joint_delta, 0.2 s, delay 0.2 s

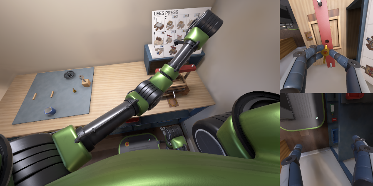R joints -7 -52 135 3 -108 7, 129 -213 704, 25 0 -97, 97 0 25, 126, tips 0 -75 146, 12 74 147, -12 74 147. L joints -55 67 61 -25 -94 -149, 523 -334 1119, 1 0 -100, 97 -25 0, 12, tips 0 15 145, 12 -14 146, -12 -14 146. Torso joints 537. Base. Head -9 60. Camera 97 -10 1526, 49 -7 -87, -15 -99 0

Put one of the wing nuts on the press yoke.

R503500500499500497500t500500500i500500500m500500500 L500501497500501501489t500487495i500514495m500512495 B502439503
